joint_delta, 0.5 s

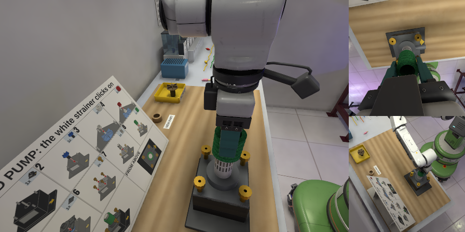R joints 25 105 -103 115 -82 72 -92, 664 198 235, 0 0 -100, -2 -100 0, 53. Torso joints 446. Base. Camera 691 446 494, 23 -74 -63, -97 -21 -10

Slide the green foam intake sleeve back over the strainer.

R502481503498485509282499
